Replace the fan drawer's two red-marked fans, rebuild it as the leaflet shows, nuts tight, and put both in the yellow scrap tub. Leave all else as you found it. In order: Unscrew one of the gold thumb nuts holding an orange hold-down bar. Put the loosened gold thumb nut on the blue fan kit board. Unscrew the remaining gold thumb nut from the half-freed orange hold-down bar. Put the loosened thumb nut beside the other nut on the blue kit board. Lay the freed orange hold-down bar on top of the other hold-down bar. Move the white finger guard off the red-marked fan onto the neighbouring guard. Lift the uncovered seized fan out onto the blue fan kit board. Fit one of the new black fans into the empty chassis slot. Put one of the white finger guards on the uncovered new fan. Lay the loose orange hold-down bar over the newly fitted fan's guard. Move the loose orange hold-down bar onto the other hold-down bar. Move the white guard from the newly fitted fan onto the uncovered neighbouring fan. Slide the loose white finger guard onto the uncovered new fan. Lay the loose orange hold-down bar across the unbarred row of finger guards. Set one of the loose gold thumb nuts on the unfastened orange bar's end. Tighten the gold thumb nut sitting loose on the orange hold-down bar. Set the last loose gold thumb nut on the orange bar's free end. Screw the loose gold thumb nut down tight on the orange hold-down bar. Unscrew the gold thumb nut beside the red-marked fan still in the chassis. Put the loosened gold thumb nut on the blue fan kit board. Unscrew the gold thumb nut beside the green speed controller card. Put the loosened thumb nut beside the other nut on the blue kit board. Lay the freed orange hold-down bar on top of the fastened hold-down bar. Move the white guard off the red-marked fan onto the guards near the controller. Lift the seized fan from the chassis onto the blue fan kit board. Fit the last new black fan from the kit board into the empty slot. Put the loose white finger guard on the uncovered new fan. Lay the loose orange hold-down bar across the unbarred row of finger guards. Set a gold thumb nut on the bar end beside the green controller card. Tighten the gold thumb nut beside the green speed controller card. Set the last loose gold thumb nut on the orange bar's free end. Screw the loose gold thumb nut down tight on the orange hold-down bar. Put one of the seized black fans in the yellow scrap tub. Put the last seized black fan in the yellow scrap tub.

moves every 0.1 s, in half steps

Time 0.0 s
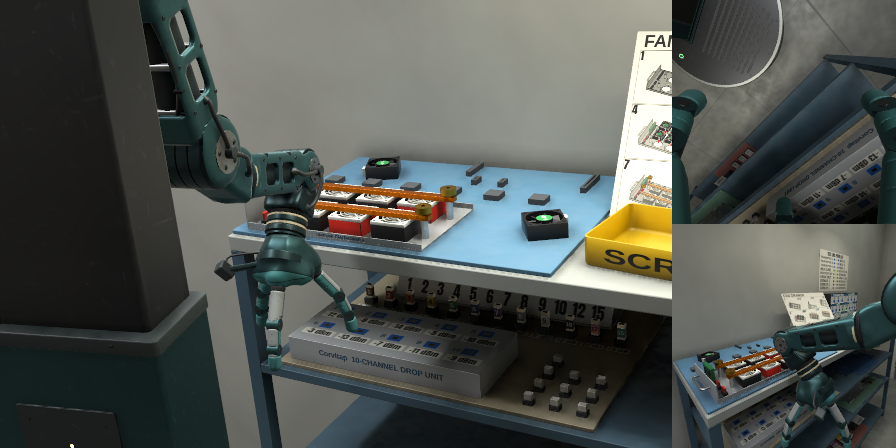C521 R468665572500600500533500594148t500416653i573542653m427542653e449581533

hold
R500486500509492496500t500506500i495497500m505497500
R499460498525478490500t500512500i490494500m510494500
R498442494534468486500t500511500i490494500m510494500
R498426494534458486500t500509500i491495500m509495500
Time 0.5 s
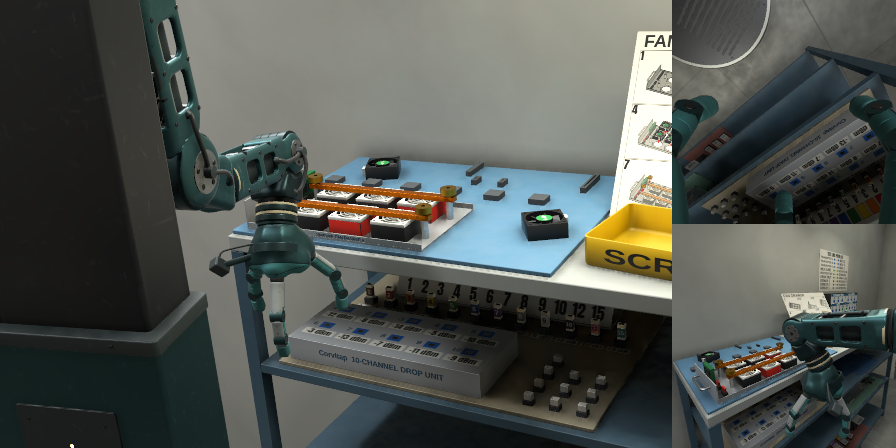C521 R469657572506598518516481597128t500427653i563536653m437536653e443583521

R502414499530450484500t500506500i491495500m509495500
R506410508522444482500t500505500i491495500m509495500
R510412515515442480500t500505500i491495500m509495500
R514416520509442479500t500507500i491495500m509495500
R517420525504442478500t500508500i491495500m509495500
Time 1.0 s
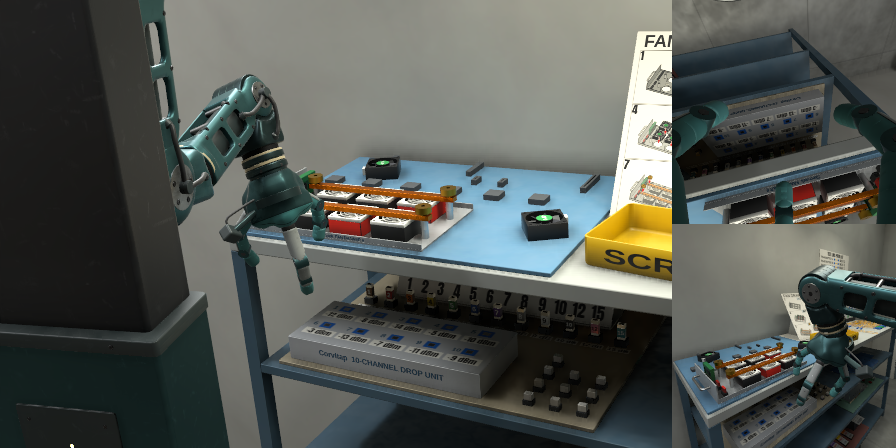C521 R470636575507593536469468589105t500436653i551529653m449529653e438583508

R520428532497442478500t500508500i490494500m510494500
R526436540489444478500t500508500i490494500m510494500
R529444548481446479500t500508500i490494500m510494500
R534452555475448481500t500508500i490494500m510494500
R536462562468450489500t500508500i489494500m511494500
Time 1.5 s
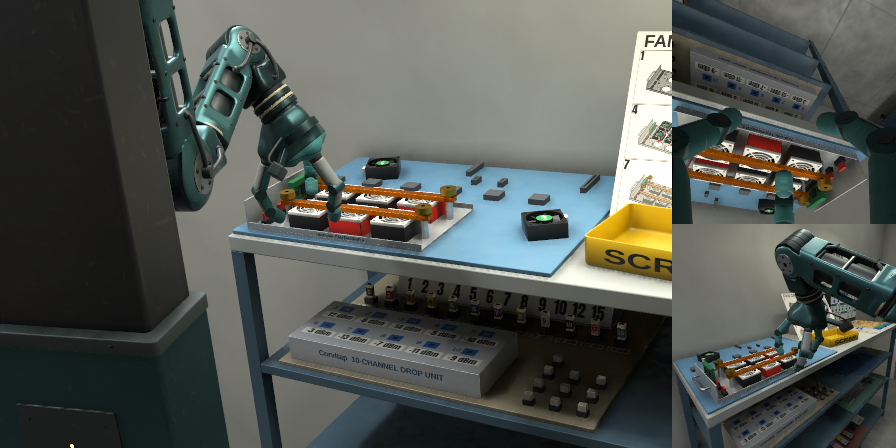C521 R477619585507596528424487564074t500448653i537521653m463521653e442584520

R540470564461454496500t500511500i489494500m511494500
R543476568461458503500t500512500i489494500m511494500
R544484569467460509500t500513500i495497500m505497500
R547490570480464507500t500513499i496497499m504497499
R546494568494470502500t500505499i495497498m505497498
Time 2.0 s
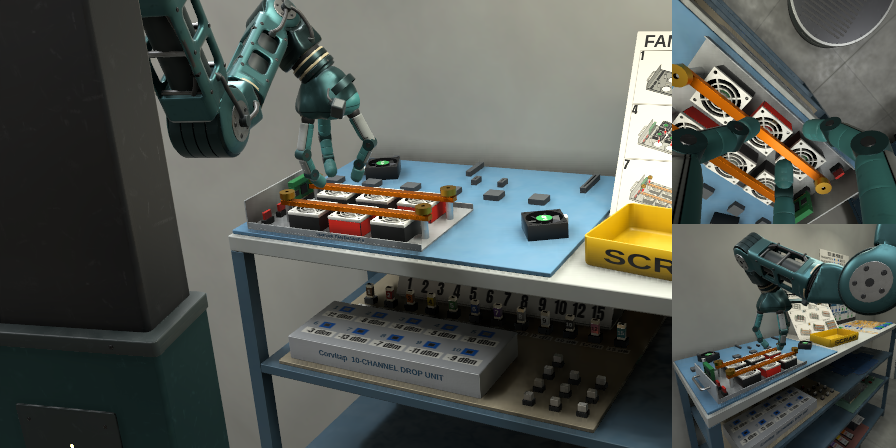C521 R488614602500600500406500533044t500466653i525514653m475514653e452576549

R544498567500476500500t500513496i481489492m519489492
R543500565502480499500t500504500i499500500m501500500
R539504563502486499500
R535506556502492499500t500499502
R523504536
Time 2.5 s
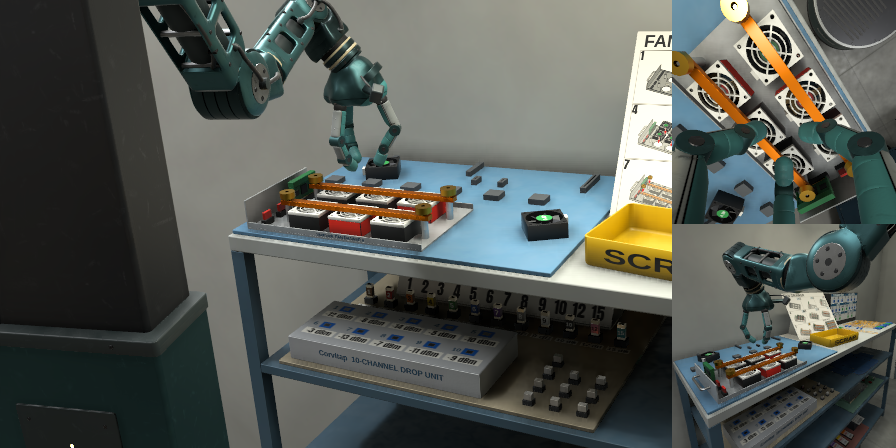C521 R500614620500600499401500517035t500473652i522512652m478512652e459568562

R509500513
hold
hold
hold
hold
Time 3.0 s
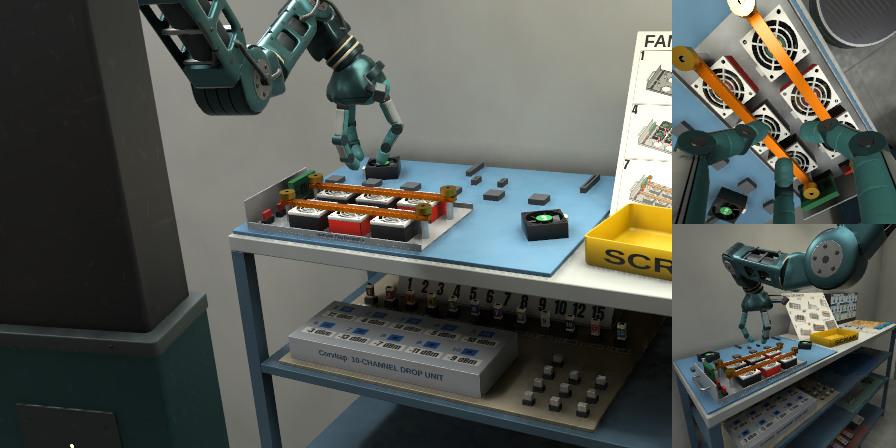C521 R500614621500600500401500517035t500474652i522513652m478513652e459567563

B500500504
B499500517
B497500536
R496500501 B495500552
B494500561
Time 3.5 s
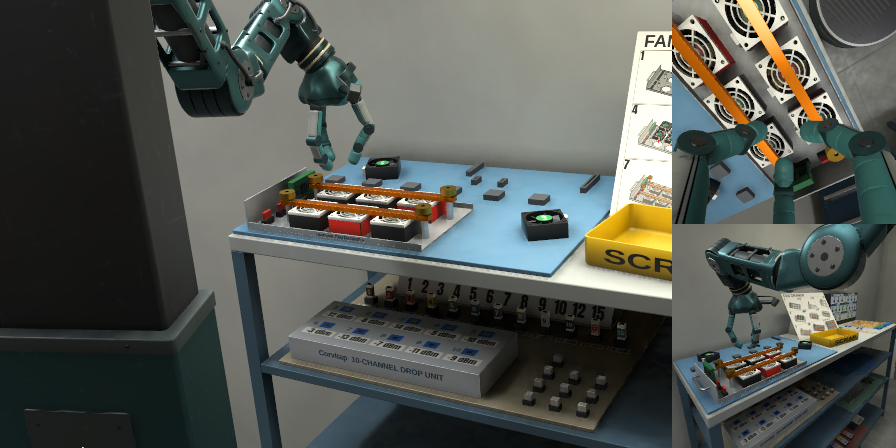C521 R486615626500600500400500506035t500474652i522513652m478513652e453567564

B495500562
R498500501500498500500 B496500554
R501500502 B497500538
R504500500 B498500518
hold
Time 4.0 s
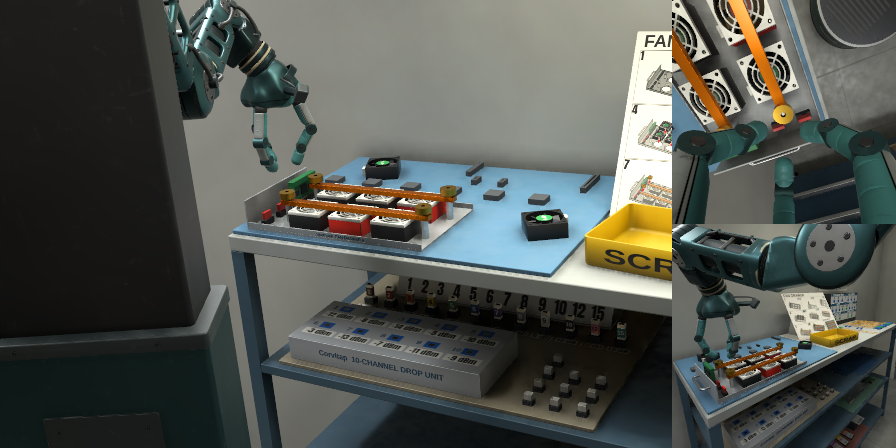C521 R466614630500600500400500491035t500474652i522513652m478513652e441567564

R506500498
hold
hold
hold
R499514498500526500500
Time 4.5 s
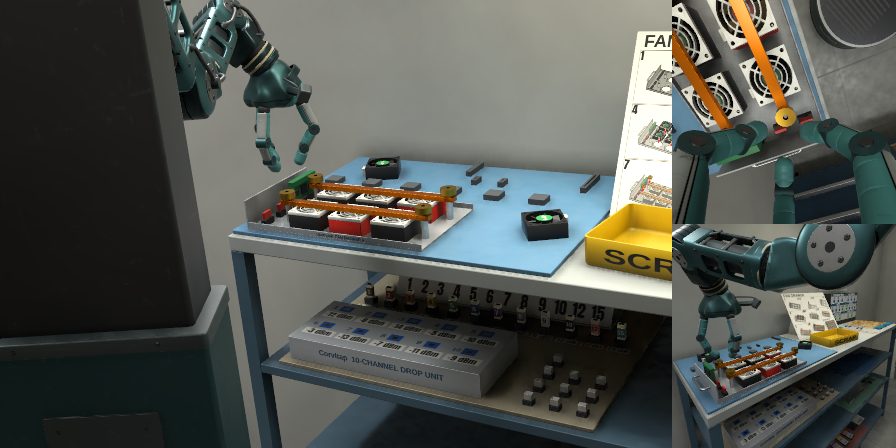C521 R467614630500600500400500491035t500474652i522513652m478513652e442567564

R501528497500556500500
R502540499500578500500
R502544499500586500500
R501544497500566500500
R501538497500536500500
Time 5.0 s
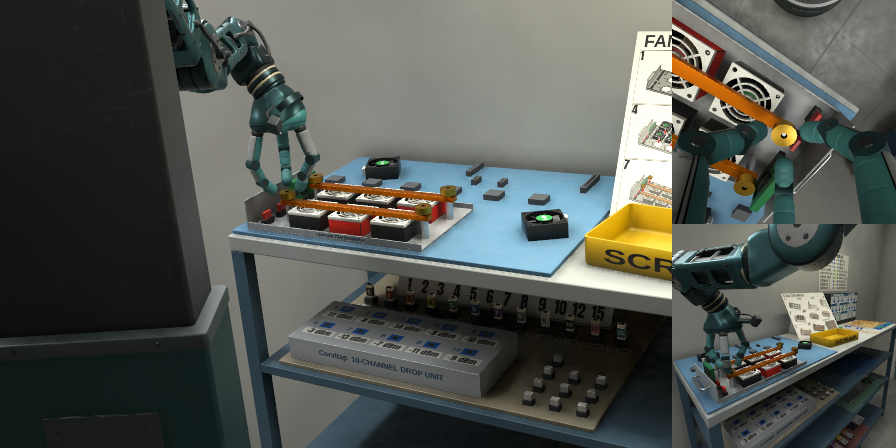C521 R467626629500600500414500552035t500474652i522513652m478513652e443559573

R500530500502514499500
R500522500
R500512500500500500500
hold
R498508501
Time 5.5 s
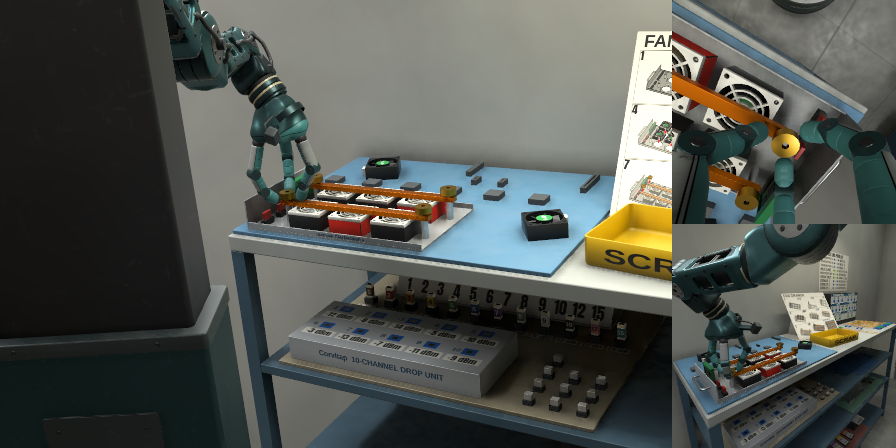C521 R468628629500600500416500555035t500475652i522513652m478513652e444557576

hold
hold
R498500501501500502500t500498501
R500492500501506502500
R500490500500530500500
R500494500500556500500t500501500
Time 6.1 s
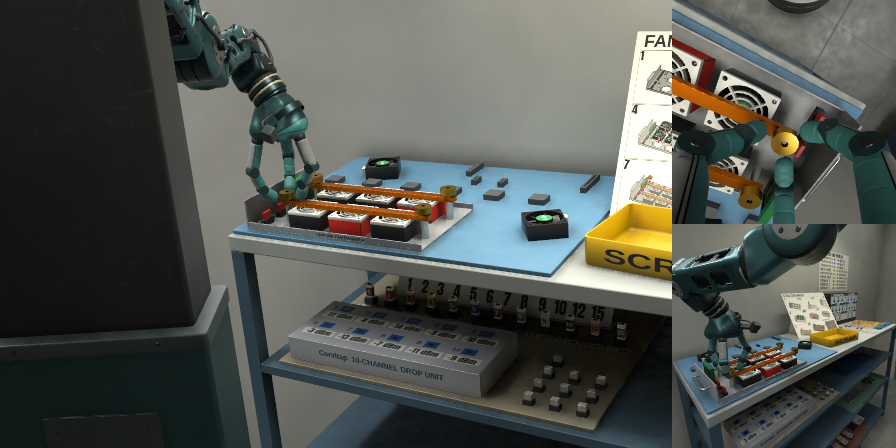C521 R467627629500600500422500562036t500473653i522513652m478513652e444556576

R500498500503578501500
R500498500507594502500
R502498499509600501500
R501500497510602503500
R501500497508602503500
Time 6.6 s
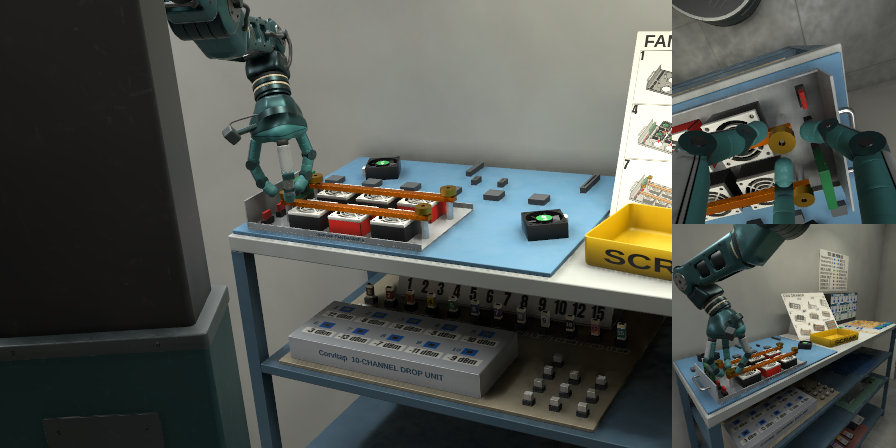C521 R467627630501600505482495598035t500474653i522513652m478513652e451545584

R499500498504602505500
R501498502500602506500
R503500501498602505500
R503500501494602507500
R500502500490600508500
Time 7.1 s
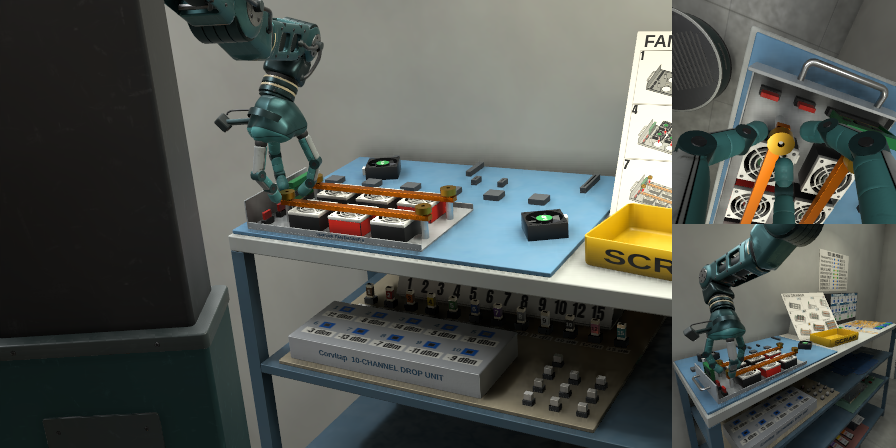C521 R467627630502600504575496566035t500474653i522513652m478513652e459546581

R500502500494596507500
R500502500497590503500
R499502496501576502500
R499498498500562500500
R499500498500540500500
